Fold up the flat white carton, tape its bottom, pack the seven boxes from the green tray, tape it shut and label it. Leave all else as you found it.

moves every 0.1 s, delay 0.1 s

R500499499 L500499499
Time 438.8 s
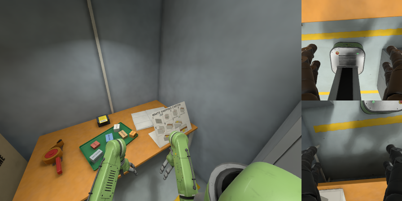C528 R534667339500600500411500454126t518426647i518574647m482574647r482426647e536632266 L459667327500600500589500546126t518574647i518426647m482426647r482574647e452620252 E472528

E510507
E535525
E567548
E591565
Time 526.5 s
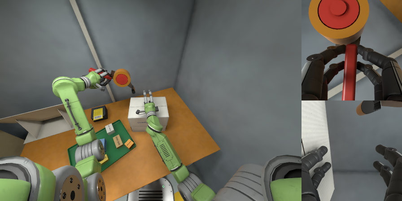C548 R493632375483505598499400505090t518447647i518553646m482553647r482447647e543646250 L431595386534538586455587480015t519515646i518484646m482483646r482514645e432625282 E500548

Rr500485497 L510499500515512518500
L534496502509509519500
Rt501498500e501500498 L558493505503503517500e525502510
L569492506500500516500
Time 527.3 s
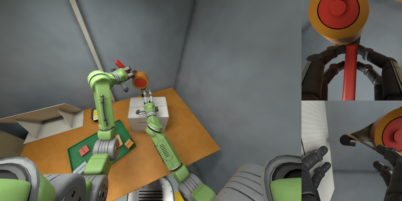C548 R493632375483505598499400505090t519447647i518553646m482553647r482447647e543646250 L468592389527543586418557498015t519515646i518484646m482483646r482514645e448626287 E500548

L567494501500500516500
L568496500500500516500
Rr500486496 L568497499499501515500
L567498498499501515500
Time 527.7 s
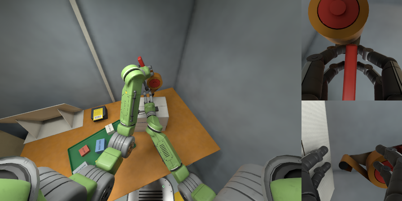C548 R493632375483505598499400505089t519448646i518553646m482553647r482447647e543646250 L492590390517547586407538497015t519515646i518484646m482483646r482514645e466621291 E500548

Rt500497500 L567498498500500516500t500468481m500546468r500459473
L567498496500500516500
L565500493500500515500
Re502500498 L561503487500501513500e540484495
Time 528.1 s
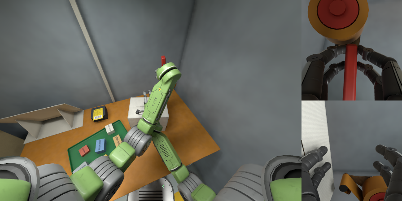C548 R493632375483505598499400505091t519446647i518553646m482553647r482448647e543646250 L523590388503551586401512497015t519515646i518484646m482484646r482514645e485613291 E500548

L557507480500501511500
L553509475500500510500
L549514472500500509500
L544519472500501509500
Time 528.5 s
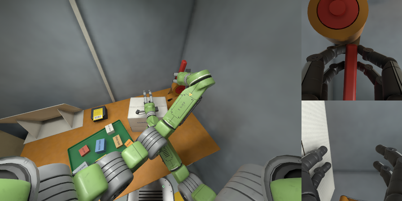C548 R493632375483505598500400505091t519446647i518553646m482553647r482448647e543646250 L547594380494551586400495497015t519515646i518484646m482484646r482514645e500607287 E500548

L534527475499501508500
Rr500484497 L518535481499501507500
Rt500499500 L503538487500500505500
L489535493500500503500
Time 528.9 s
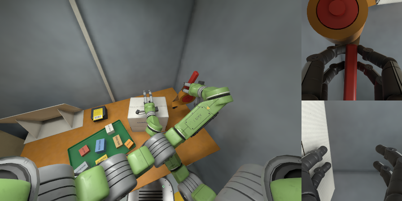C548 R493632375483505598500400505091t519446647i518553646m482553647r482447647e542646250 L559606371489551585401483498015t519515646i518484646m482484646r482514645e507607281 E500548

L485526496
Rt499500499 L489513499
L496502499500500500500
hold
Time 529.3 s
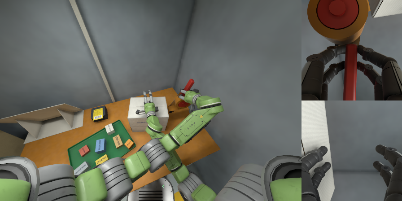C548 R493632375483505598499400505090t518447647i518553646m482553647r482447647e543646250 L555616369489550586402481498015t519515646i518484646m482484646r482515645e503615278 E500548

Rr500485496 L500499499
hold
Rt501498500
L498498498
Rt501497500
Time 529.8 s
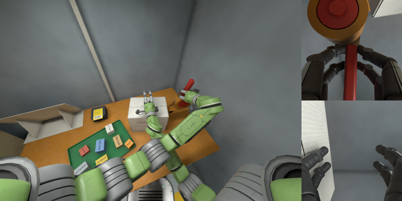C548 R493632375483505598500400505089t518448646i518553646m482553647r482447647e543646250 L555616369488551585402481498015t519515646i518484646m482484646r482514645e503615278 E500548

hold
hold
L498500500500500508500
L497501500500500515500
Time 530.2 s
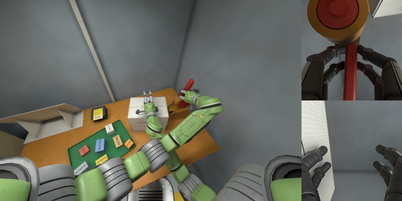C548 R493632375483505598500400505091t519447647i518553646m482553647r482447647e543646250 L555616369488551585402481498015t519515646i518484646m482484646r482514645e502615278 E500548

L498501500499499519500
L497500500499499518500
L496492500500500515500t499468481m500543470r500456471
L495485500500500510500i500546468m500540472r500453469
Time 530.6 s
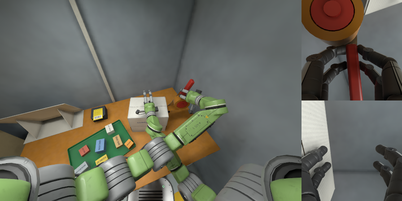C548 R493632375483505598500400505091t519447647i518553646m482553647r482448647e542646250 L554616369477547585408460497015t520515646i518484645m482487644r482518647e506611278 E500548

Rr500484496 L495477500i500545469m500538474r500452467
Rt500499500 L494476500500500502500
L493480500500500495500
L490487500500500489500
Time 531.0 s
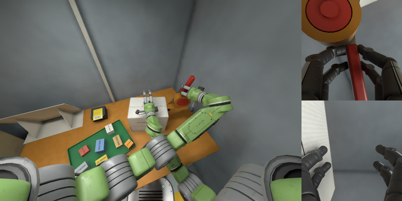C548 R492632375483505598500400505091t519446647i518553646m482553647r482448647e542646250 L554610369475546585410456497015t520515646i518484644m482488644r482519648e507608279 E500548

Rt499500499 L488490499501500486500t499467480i501544471r501451465
L486489499501500484500
L482487499501500483500r501453467
L478485499501500483500m501541473r501454468
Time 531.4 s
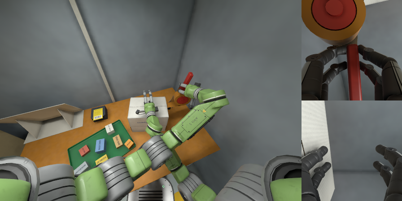C548 R493632375483505598500400505089t518448646i518553646m482553647r482447647e543646250 L550604369485550585403476497015t519516647i518485644m482486645r482517647e503611279 E500548

L475485499501500484500
L474486498500500484500
Rt501497500 L473490498500500485500
L472492499501499486500
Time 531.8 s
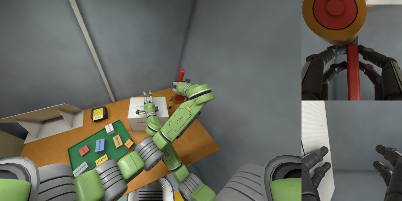C548 R493632375483505598500400505089t518448646i518553646m482553647r482447647e543646250 L541599369498551586400499498015t519516647i518485645m482486645r482516646e496616279 E500548

L471495499501499487500
L472496498500500488500
L472500498500500490500
L473503498500500491500
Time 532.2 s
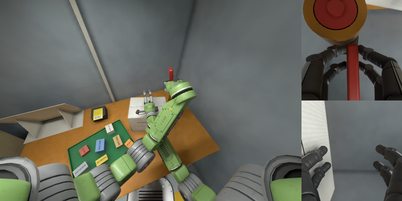C548 R493632375483505598500400505091t519447647i518553646m482553647r482447647e543646250 L530597369507551586402518498015t519516647i518485645m482485645r482516646e487621279 E500548

R500505499 L473505498500500493500
R500502499 L474504498501499494500
R501497500 L476504499500499495500
R502493497t500501500r500485496 L477504499500500496500
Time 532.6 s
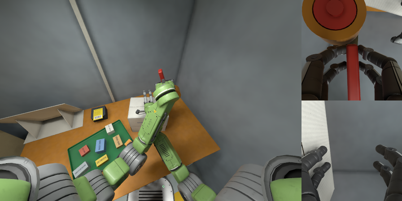C548 R493631375483505598499400505091t519446646i518553646m482553647r482446647e543646250 L519598368513549586404529498015t519515646i518485645m482486645r482516646e478626277 E500548

R507494482r500489496 L478504499500500497500t499467479i501544471m501542472r501454467
R513497464r500495498 L480504498500500498500
R516499455r500500499 L481504497500500499500
R517499455r500502501 L480503497500500500500
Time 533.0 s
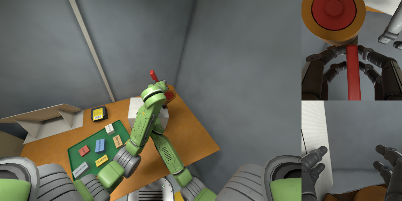C548 R496629368483506598499400506091t519447646i518553646m482553647r482435644e547646243 L511599368516548586407536498015t518515646i518484645m482486645r482516646e472629274 E500548

R512501465r500504501e515498480 L475504499500500499500e488508498
R508503477r500509503e515497481 L470505500500500499500
R503506488r500509502e509498489 L467505500500499499500
R501507494r500508502 L466504499
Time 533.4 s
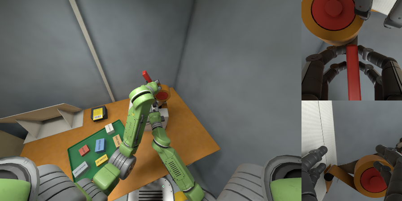C548 R501629355483506598499400506091t519447646i518553646m482553647r482439645e554645233 L500599368518547586408539498015t518515646i518484645m482486645r482517646e466631274 E500548

R500510498 L467504498500500500500
R500510499 L469504498i501544471m501541473r501454466
L480504499499500501500
R500506500r500494499
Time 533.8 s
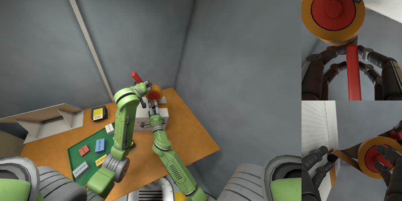C548 R501632353483505598499400505089t519448647i518553646m482553647r482452647e556645231 L487600367519546587409542498015t518515646i518484645m482486645r482517646e459633271 E500548

Rr500492499
Rr500490499
Rt500497500r500489499 L497503501
Rr500487498 L484504501500500501500
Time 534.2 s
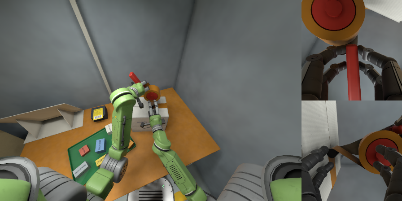C548 R501632353483505598499400505089t519448647i518553646m482553647r482454648e556645231 L485600367519547586409542498015t518515646i518484645m482486645r482516646e458633271 E500548

Rt499497500r500487498 L469504501500500500500
Rr500486498 L461505500500500499500
Rr500485497 L459507500500500498500i501544472m501541473r501453465
Rr500484497 L459508500499500498500
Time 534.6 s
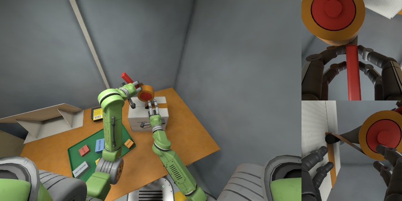C548 R501632353483505598499400505090t518447647i518553646m482553647r482453648e556645231 L473600367521545587411545498015t518515646i518484645m482486645r482517646e454634269 E500548

Rt500498499r500483496 L459508500499500498500
Rr500482496e501500499 L459509500500499497500e486506495
Rr500482496 L459510500500499496500
Rr500481496 L459511500500500496500
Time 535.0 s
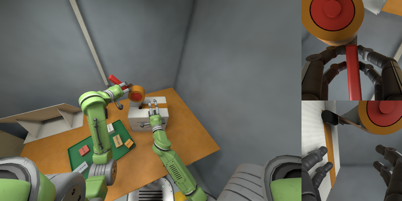C548 R501632353483505598499400505091t518446646i518553646m482553647r482451647e556644231 L457602367525543587415552498015t518514646i518484645m482486645r482517646e447635266 E500548

Rr500481496 L460513500500500495500
Rt501499500r500480495 L460514500500500495500
Rr500480495 L460515500499499495500
Rr500479495 L461515501499499494500
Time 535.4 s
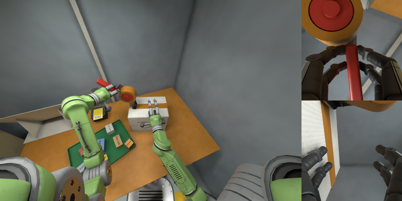C548 R501632353483505598499400505091t518446646i518553646m482553647r482450647e556644231 L443605366529540587420560499015t519514646i518483645m482486645r482517647e442637264 E500548

Rr500479495 L463515501500500493500
Rr500478495 L468515501500500491500
L474513501500500488500m501540474
Rt500500501r500478495 L481510501500500486500
